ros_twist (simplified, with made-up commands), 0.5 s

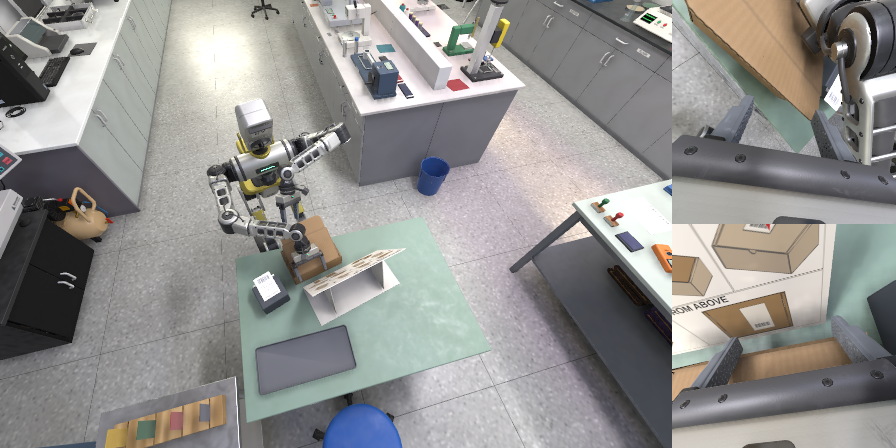R 637 -25 76, 53 0 -85, 0 -100 0, 109. L 420 -16 206, 50 -23 -83, 40 -79 46, 71. Base. Camera 1151 -168 1241, -49 25 -83, 47 88 -1

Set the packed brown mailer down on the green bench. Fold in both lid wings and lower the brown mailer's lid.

right_twist: {linear: {x: 0.000, y: 0.000, z: 0.000}, angular: {x: 0.00, y: 0.00, z: 0.00}}
right_gripper: {position: 0.109}
left_twist: {linear: {x: 0.027, y: -0.015, z: -0.031}, angular: {x: 0.00, y: 0.00, z: 0.00}}
left_gripper: {position: 0.071}
cmd_vel: {linear: {x: 0.000, y: 0.000}, angular: {z: 0.000}}
